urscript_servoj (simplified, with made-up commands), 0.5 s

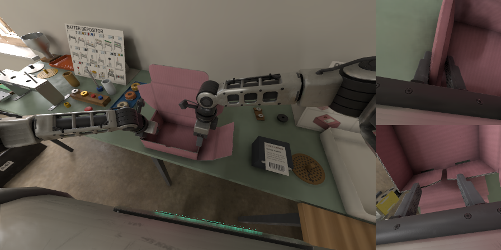R joints 85 13 -109 93 87 -70 -1, 389 -1 87, -5 2 -100, 99 -14 -5, 64. L joints 47 58 -81 115 34 -59 63, 422 224 35, 44 -7 -90, -11 -99 2, 25. Torso joints 472. Base. Head 9 54. Camera 110 11 536, 59 9 -81, 15 -99 0
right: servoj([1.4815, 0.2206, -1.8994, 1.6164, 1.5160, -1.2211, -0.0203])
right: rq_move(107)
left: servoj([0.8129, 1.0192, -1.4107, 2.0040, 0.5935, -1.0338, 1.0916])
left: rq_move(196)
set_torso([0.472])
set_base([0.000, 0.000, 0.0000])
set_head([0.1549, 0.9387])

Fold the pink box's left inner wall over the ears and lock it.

right: servoj([1.4611, 0.2130, -1.9146, 1.5952, 1.5071, -1.2114, -0.0293])
right: rq_move(103)
left: servoj([0.8086, 1.0185, -1.4157, 1.9738, 0.5933, -1.0221, 1.0696])
left: rq_move(227)
set_torso([0.471])
set_base([0.000, 0.000, 0.0002])
